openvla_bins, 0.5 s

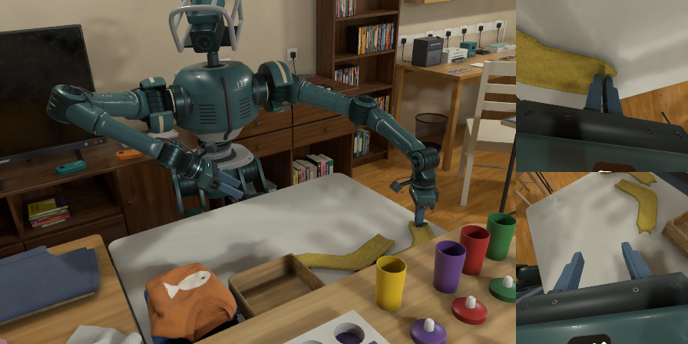R -60 47 1227, 84 43 34, 15 42 -90, 60. L 490 152 1312, 7 90 42, 9 -43 90, 5. Base. Camera 1496, -6 -90 -42

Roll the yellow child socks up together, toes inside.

128 128 128 128 128 128 138 128 121 125 124 129 129 13 128 128 128
